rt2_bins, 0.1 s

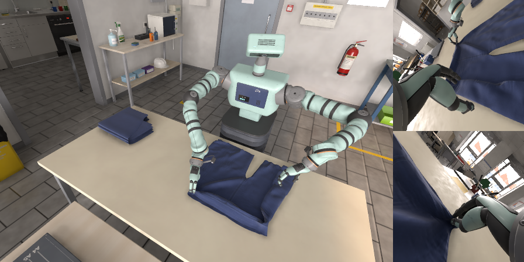R 706 -30 25, 24 7 -97, 93 26 25, 0, tips 15 37 103, 18 48 105, 4 44 103. L 504 333 117, 0 1 -100, -66 75 0, 58, tips 13 -4 104, 18 -75 106, 4 -75 105. Base. Camera 1228 245 811, -71 -38 -60, -50 86 5

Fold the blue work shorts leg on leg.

0 128 128 128 128 128 128 255 128 128 128 128 128 128 128 128 128 116 128 125 128 128 114 69 128 128 128 128 128 128 128 128 128 128 128 128
